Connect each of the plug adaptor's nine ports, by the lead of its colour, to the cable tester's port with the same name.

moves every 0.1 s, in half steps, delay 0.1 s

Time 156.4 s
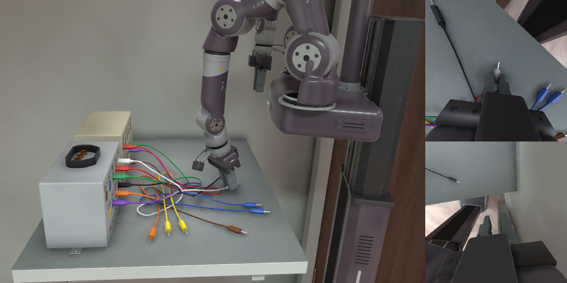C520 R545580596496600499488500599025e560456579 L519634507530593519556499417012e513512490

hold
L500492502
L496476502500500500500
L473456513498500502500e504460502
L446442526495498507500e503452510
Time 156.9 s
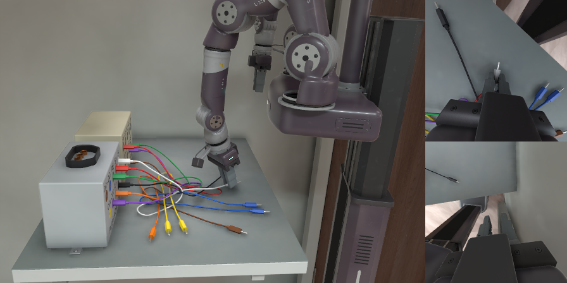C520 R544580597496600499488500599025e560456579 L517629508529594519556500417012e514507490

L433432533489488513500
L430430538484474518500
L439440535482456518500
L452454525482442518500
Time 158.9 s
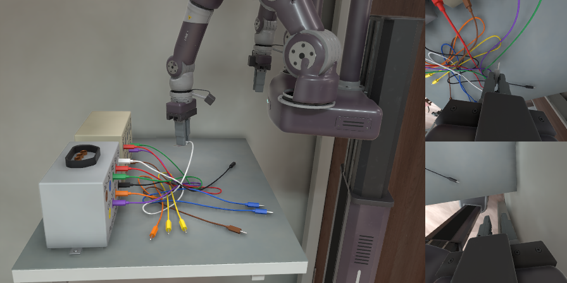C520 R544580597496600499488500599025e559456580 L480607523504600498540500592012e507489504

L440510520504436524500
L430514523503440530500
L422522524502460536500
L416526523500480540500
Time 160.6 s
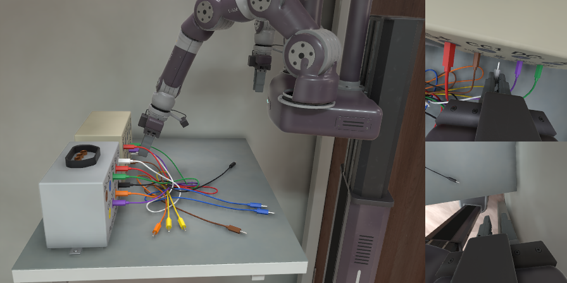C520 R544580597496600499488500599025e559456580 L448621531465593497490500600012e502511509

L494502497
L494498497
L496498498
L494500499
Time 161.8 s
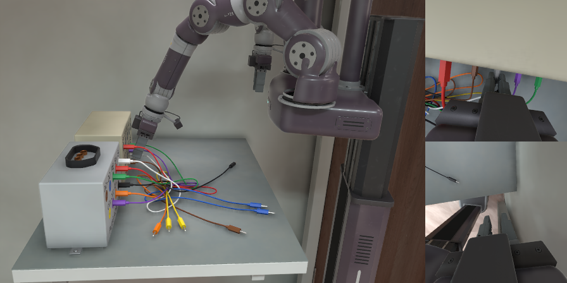C520 R544580597496600499488500599025e559456580 L444622530465594496490501600012e499513508

L494496499
L488494497
L484492498500500502500
L480492498500500504500
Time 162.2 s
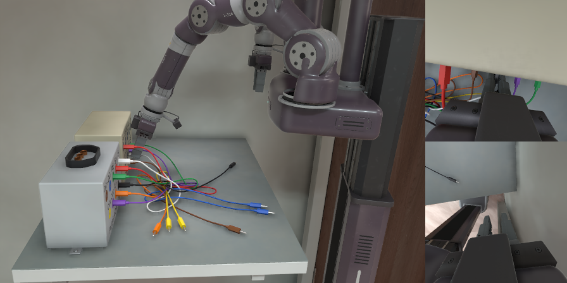C520 R545580597496600499488500599025e559456580 L443622530466594496491501600012e499513508

L476492499
L472490497501498508500
L466490498
L461488496
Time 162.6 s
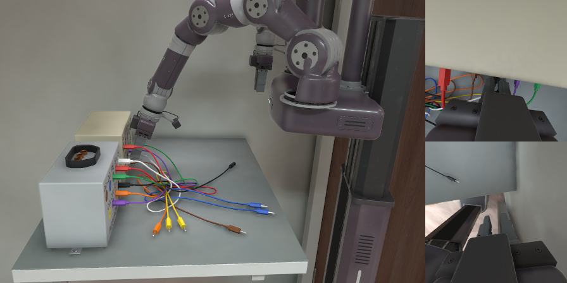C520 R545580597495600499488500599025e560456580 L443622530466594496491501600012e498513508

hold
L461488496
hold
hold
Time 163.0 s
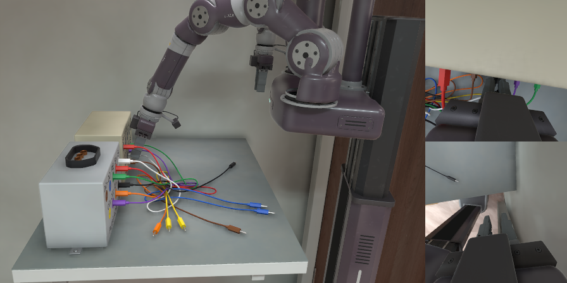C520 R546580597495600499488500599025e560456580 L443622530466594496491501600012e497513508

L458492498499498514500
L456494499500498520500
L464494500
hold
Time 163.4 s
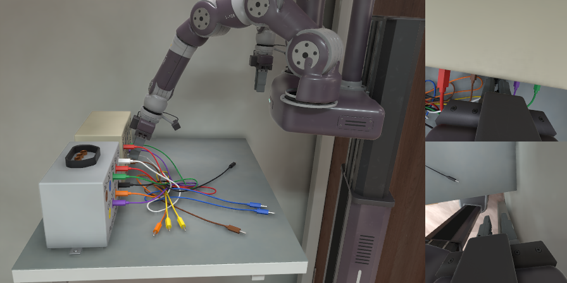C520 R546580597495600499488500599025e559456580 L442622530462592496491500600012e498515508

L464494500499500512500
hold
hold
L458492500501498506500
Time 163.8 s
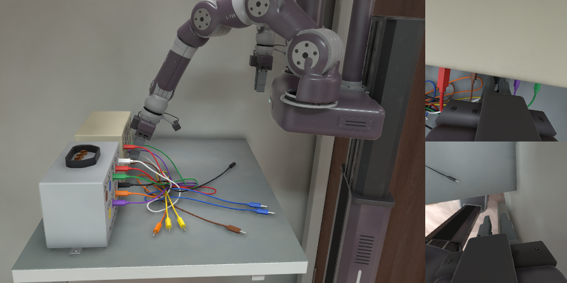C520 R545580597495600499488500599025e559456580 L442622530461592496491501600012e499515508

L454490501502498502500
L454490501502500504500
hold
hold
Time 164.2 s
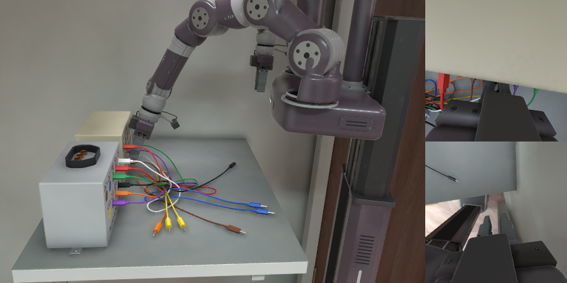C520 R546580597495600499488500599025e559456580 L442622530465594496491501600012e497514508

L478494500500500504500
L496498498500500502510
L502498498500500502508
hold
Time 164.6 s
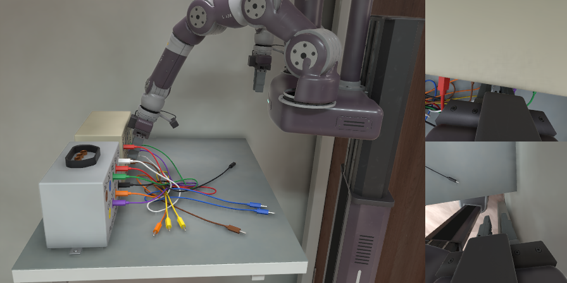C520 R543580596496600499488500599025e559456580 L441623530466594496490501600022e498513508

hold
hold
hold
L502500498
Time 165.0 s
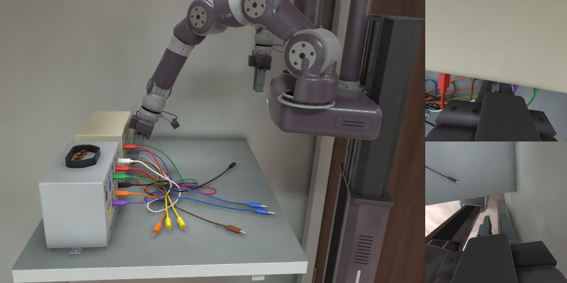C520 R545580597496600499488500599025e559456580 L442622530465594496491501600020e498513508

L512498499
L526494501500500498500
L549490503500500496500
L567486507501502492500
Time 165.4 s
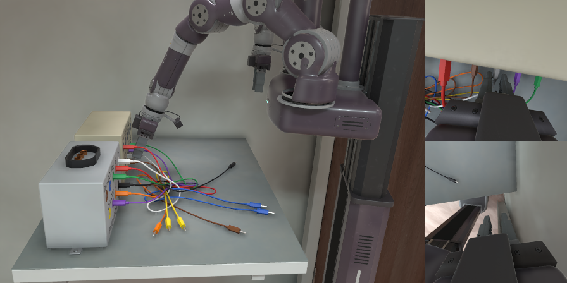C520 R544580597496600499488500599025e560456580 L447621531466594496491501600020e501511509

L588482513500514484500
L602482515499530476500
L602482517499548474500
L592484514497560476505
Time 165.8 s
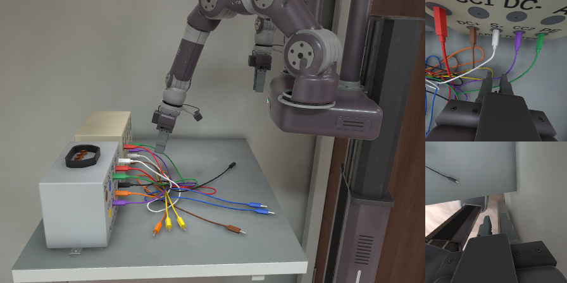C520 R544580597496600499488500599025e559456580 L467617535480598501512501599020e506500511

L582486514496566480500
L574486512494570483500
L568488513493570487500
L564490511493570491500
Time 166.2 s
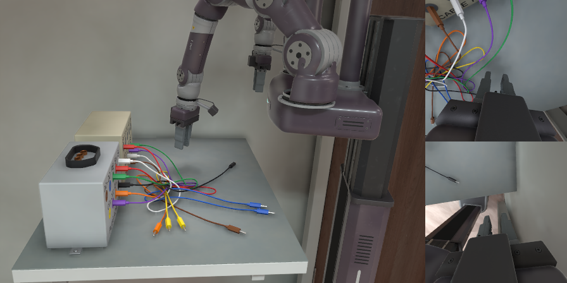C520 R544580597496600499488500599025e559456580 L483615538493600503558502581025e509494515

L561490510495570492500
L557492510497570494500
L555494510500570498500
L552494513502570500500
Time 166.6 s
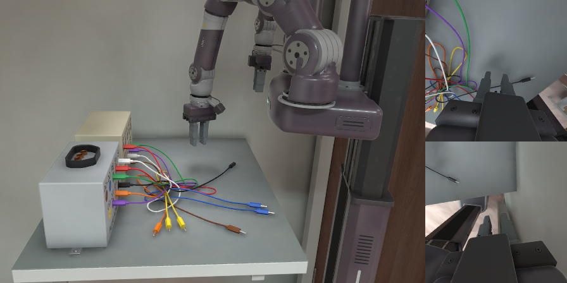C520 R544580597496600499488500599025e559456580 L495613541498600503591501541025e515491517

L554496512504570500500
L554500512506570499517
L554502514512570499500
L556506516516568498500
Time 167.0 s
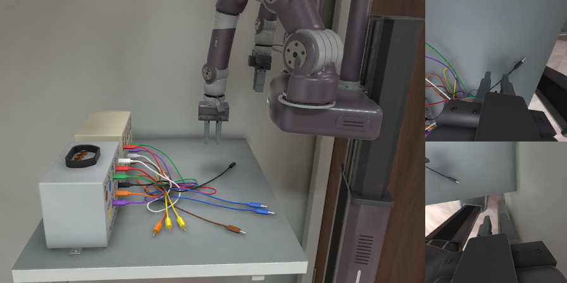C520 R544580597496600499488500599025e559456580 L505613544500600507600500497039e519490519

L562514518521564494500
L564524519525554491500
L554536518525534489500
L540546514519514490500
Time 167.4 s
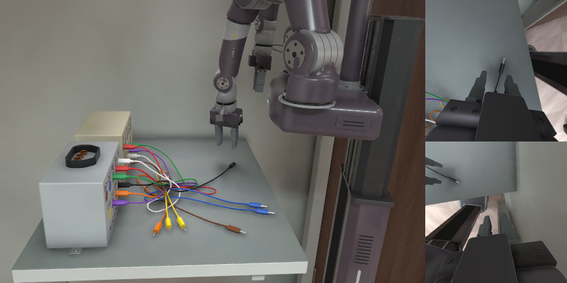C520 R545580596496600499488500599025e559456580 L519619548511597522589500454042e528499511

L523542508513502493500
L510530503
L502516500
hold
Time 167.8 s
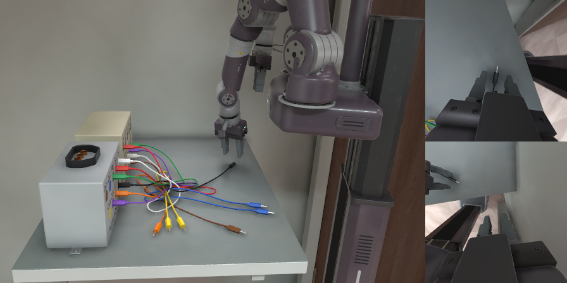C520 R544580597496600499488500599025e559456580 L522626549515595527588500453042e530508509

hold
hold
hold
L500498496500500500483
L497500492
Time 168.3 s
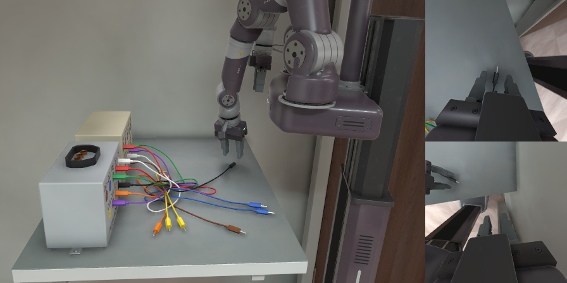C520 R544580597496600499488500599025e559456580 L522626549514595527588500453033e530508509

L497506488
L496510484500498500500
L497518486
L497524490
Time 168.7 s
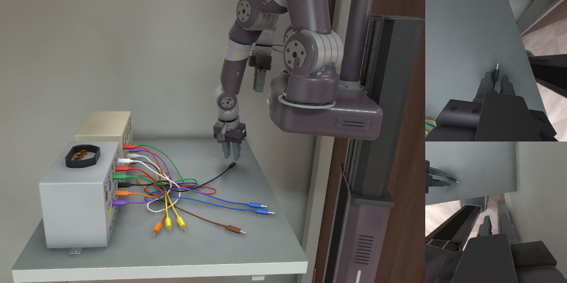C520 R544580597496600499488500599025e559456580 L521628547514595527589500454025e529510508

L499526494e494522503
L500522498e494518505
L502516498e496512504
L500508498e498508502
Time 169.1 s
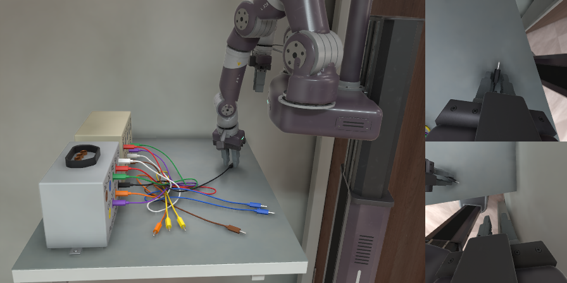C520 R544580597496600499488500599025e560456579 L521634546514595527589500454025e528514509

L500506498e500506502
L500506498e500506500
L502504498e500504500
Le500502500
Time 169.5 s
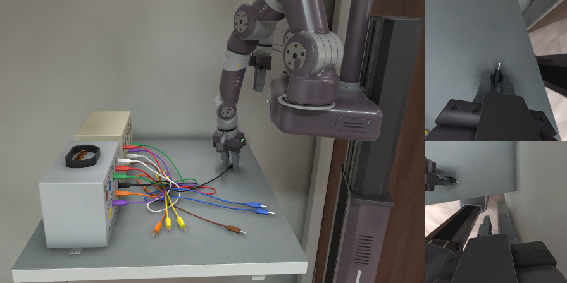C520 R544580597496600499488500599025e560456579 L521635546514595527589500454025e528515509

hold
L502502498502500500475
hold
hold
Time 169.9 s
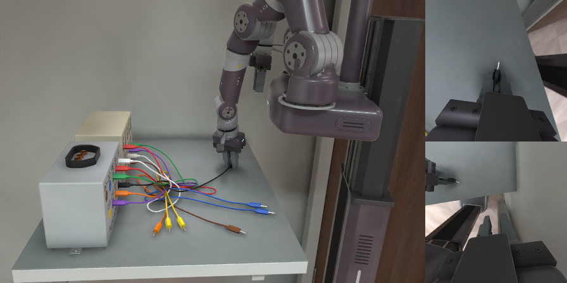C520 R545580596496600499488500599025e560456579 L521635546514595528589500454012e528515508

hold
hold
hold
hold
L500490498
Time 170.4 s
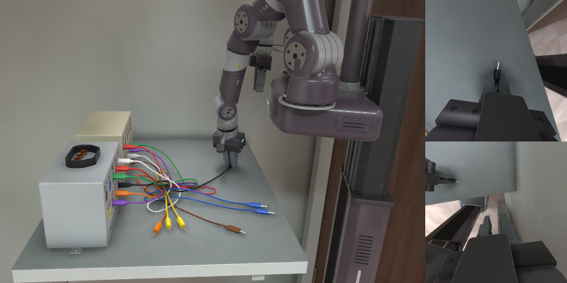C520 R545580597496600499488500599025e560456579 L521635546515595528589500454012e528515509

L500474498
L496456498498500500500
L490444497496498502500
L477432496490492505500
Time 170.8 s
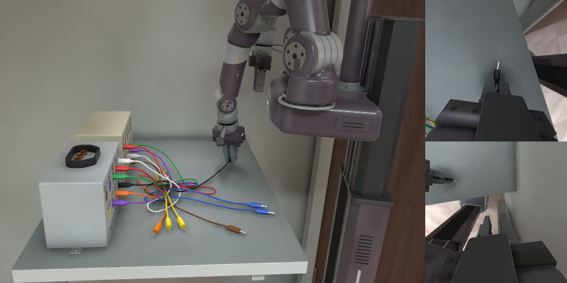C520 R544580597496600499488500599025e560456579 L520626546513595527589501454012e528507508

L466426498485480506500
L454432499480462504500
L448444499478448504500
L445456498480438504500
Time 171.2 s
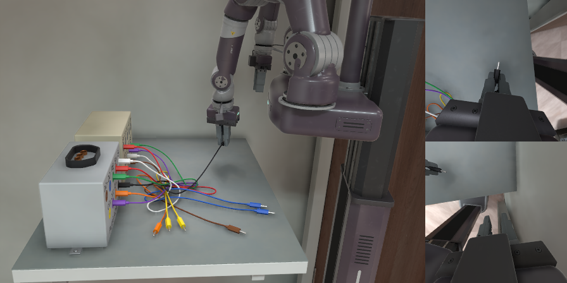C520 R544580597496600499488500599025e560456579 L510612546504598517598499478012e523490515

L449466497482434502500
L451474497484432500500
L451478497488432499500
L451480497492432499500
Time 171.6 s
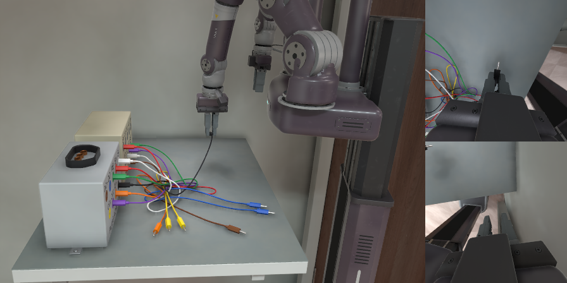C520 R544580597496600499488500599025e560456579 L499606547499600506596500527012e518485519

L452482499494432497500
L450486501496432498500
L450488503498430498500
L450490503500432500500
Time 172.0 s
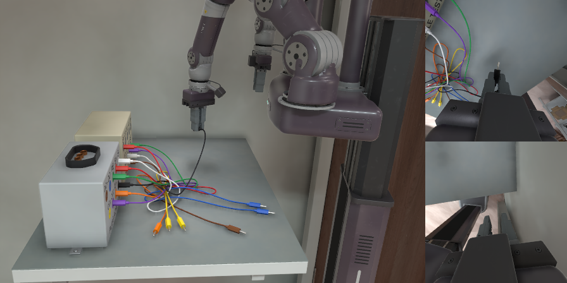C520 R544580597496600499488500599025e560456579 L488603547499600502571500571012e514486518

L448490503500432502500
L444492502503432506500
L438494503503432510500
L430498503503434514500
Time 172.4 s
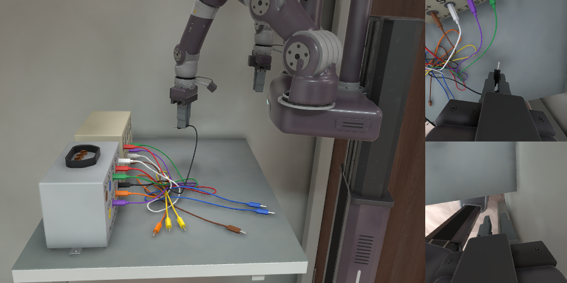C520 R544580597496600499488500599025e560456579 L476602548495600501527501596012e510489517

L422502502504438520500
L414506503503452526500
L412510501501472528500
L424514500499488526500
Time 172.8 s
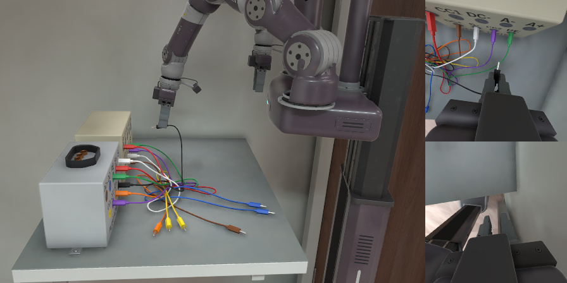C520 R544580597496600499488500599025e560456579 L458604549479598498492501600012e505496517

L440516500498496520500
L460514500499500512500
L476512499501502508500
L490506499
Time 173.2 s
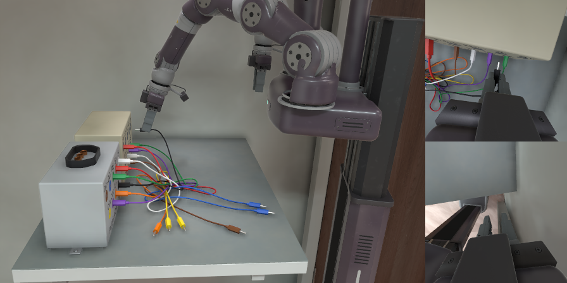C520 R544580597496600499488500599025e560456579 L448607549469595497490500600012e502502518

L498502498
L502498498500500500500
hold
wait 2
L496498498
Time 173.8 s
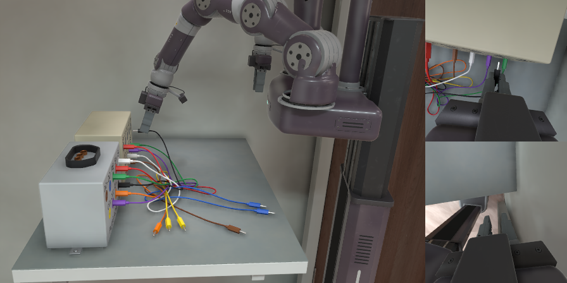C520 R544580597496600499488500599025e560456579 L447607549469595497490500600012e502503518

L492500497
L490500497
L490498497
L492498497502500500500
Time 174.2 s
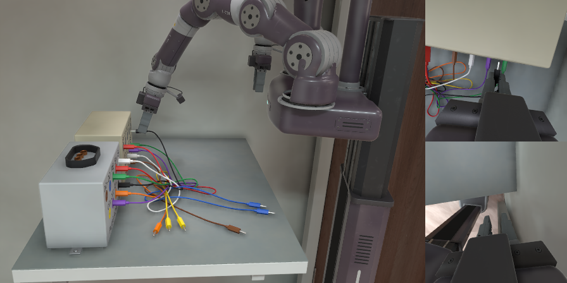C520 R544580597496600499488500599025e560456579 L445608549469595497490500600012e501504518

L492498497
L494498497
L492500497
L490500497
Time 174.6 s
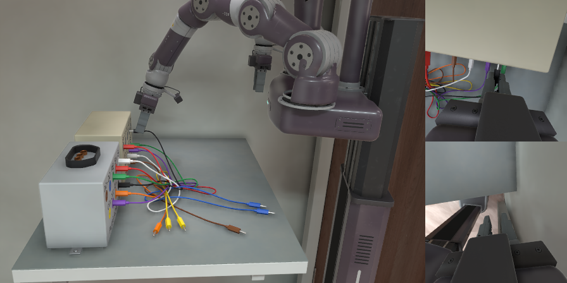C520 R544580597496600499488500599025e560456579 L443608549469595497490500600012e500505517

L490500497
L490500497
hold
hold
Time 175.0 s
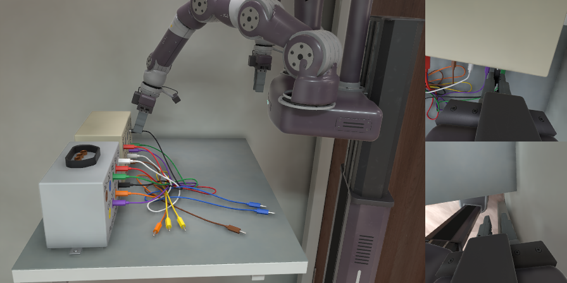C520 R544580597496600499488500599025e560456579 L442608548469595497490500600012e499506517

hold
L494498499
L490498497500500502500
L483496496
L479496496
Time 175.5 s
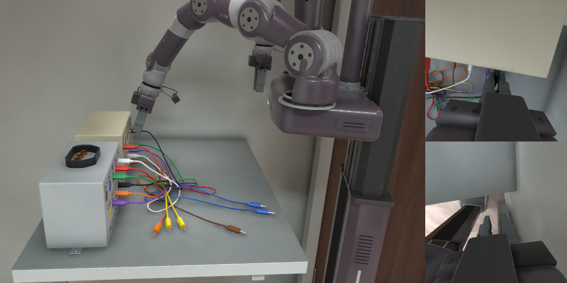C520 R545580597495600499488500599025e560456579 L441608548469595497490500600012e499506517

L477496496500500504500
L476496497
L474494497501500506500
L469494495
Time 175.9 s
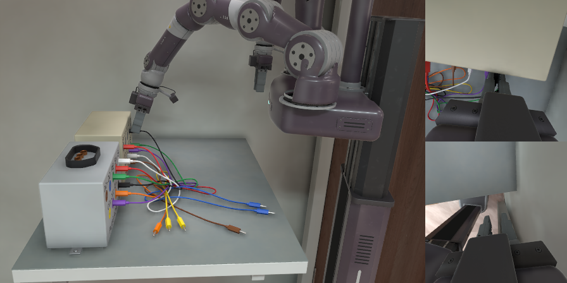C520 R545580597495600499488500599025e560456579 L440608548470595497491500600012e498508516

hold
hold
hold
L464494498501498508500
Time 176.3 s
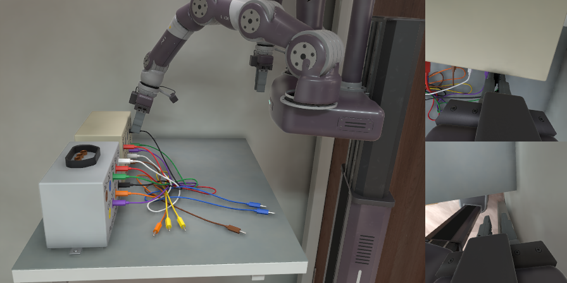C520 R546580597495600499488500599025e560456579 L440608548470595497491500600012e498508516

L460494498501498510500
hold
hold
hold
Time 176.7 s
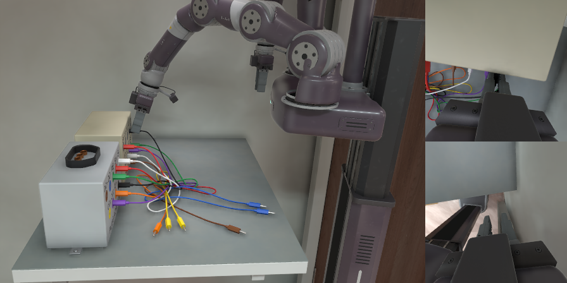C520 R546580597495600499488500599025e560456579 L440608548470595497490500600012e497509516

L480496498501500506500
L498498498500500502510
L502498498500500500508
hold
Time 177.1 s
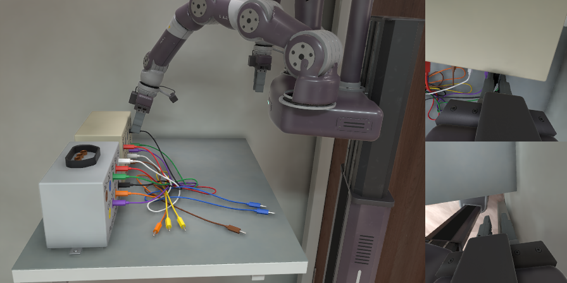C520 R544580596496600499488500599025e560456579 L439608548471596497490500600020e498507516

hold
hold
hold
L502498498
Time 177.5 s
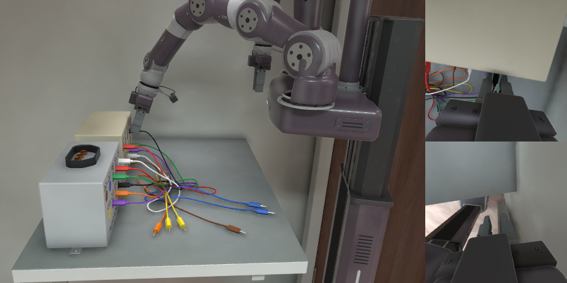C520 R545580597496600499488500599025e560456579 L440608548470595497490500600020e498507517

L508492495
L517482492
L530472481
L540468464500498500500
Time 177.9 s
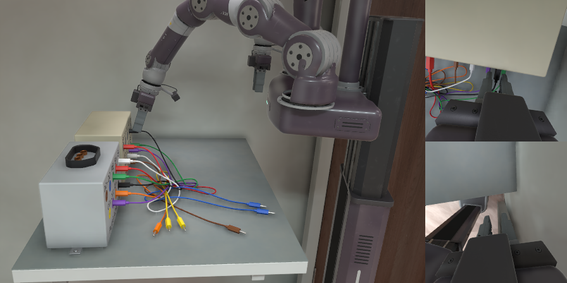C520 R544580597496600499488500599025e560456579 L443605547470595497490500600020e500501516

L546470437500488502500
L545476413498474502500
L543484395498460502500
L538490385498450504505
